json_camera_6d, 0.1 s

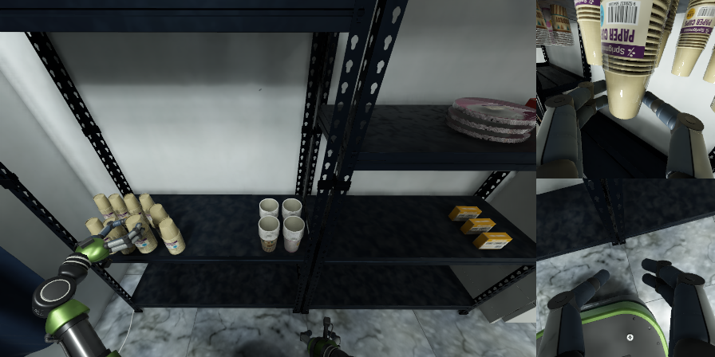R 172 533 690, 12 34 93, 98 9 -16, 44, tips 0 -31 145, 12 30 146, -12 31 146. L -444 152 672, 59 -49 64, -81 -37 46, 44, tips 0 30 145, 12 -32 147, -12 -29 146. Base. Head 0 38. Camera 1277, 0 -79 -62
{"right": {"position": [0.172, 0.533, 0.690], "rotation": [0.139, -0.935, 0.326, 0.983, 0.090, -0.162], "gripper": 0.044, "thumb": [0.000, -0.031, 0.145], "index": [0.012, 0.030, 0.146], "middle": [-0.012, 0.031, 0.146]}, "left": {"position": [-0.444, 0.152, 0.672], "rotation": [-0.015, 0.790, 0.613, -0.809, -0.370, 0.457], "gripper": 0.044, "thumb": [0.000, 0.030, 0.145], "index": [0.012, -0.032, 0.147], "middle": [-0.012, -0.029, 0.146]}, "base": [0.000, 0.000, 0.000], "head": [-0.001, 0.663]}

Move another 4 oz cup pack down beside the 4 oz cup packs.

{"right": {"position": [0.172, 0.533, 0.690], "rotation": [0.139, -0.934, 0.328, 0.983, 0.089, -0.162], "gripper": 0.044, "thumb": [0.000, -0.031, 0.145], "index": [0.012, 0.029, 0.146], "middle": [-0.012, 0.031, 0.146]}, "left": {"position": [-0.439, 0.159, 0.691], "rotation": [-0.005, 0.786, 0.619, -0.809, -0.367, 0.460], "gripper": 0.029, "thumb": [0.000, 0.016, 0.141], "index": [0.012, -0.019, 0.144], "middle": [-0.012, -0.018, 0.143]}, "base": [0.000, 0.000, 0.000], "head": [-0.001, 0.664]}
